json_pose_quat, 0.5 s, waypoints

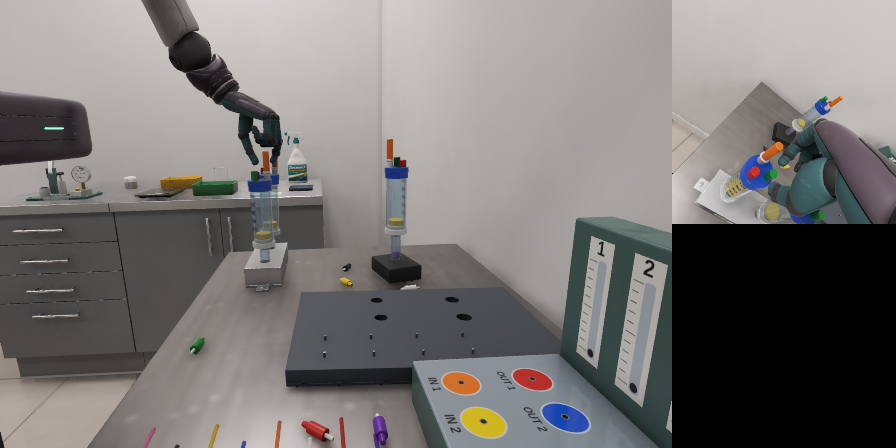R 293 440 238, 5 1 -100, 97 26 5, 11, tips 15 28 124, 16 65 125, 6 44 74, -10 40 66, -21 39 59. Base. Camera 594 -337 290, -19 95 -23, 98 19 -3
{"arm": {"position": [0.293, 0.440, 0.238], "rotation": [0.015, 0.610, 0.792, 0.019], "gripper": 0.011, "thumb": [0.015, 0.028, 0.124], "index": [0.016, 0.065, 0.125], "middle": [0.006, 0.044, 0.074], "ring": [-0.010, 0.040, 0.066], "little": [-0.021, 0.039, 0.059]}, "base": [0.000, 0.000, 0.000]}

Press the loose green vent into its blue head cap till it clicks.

{"arm": {"position": [0.296, 0.443, 0.222], "rotation": [0.019, 0.610, 0.792, 0.008], "gripper": 0.008, "thumb": [0.015, 0.030, 0.124], "index": [0.015, 0.063, 0.125], "little": [-0.021, 0.039, 0.060]}}
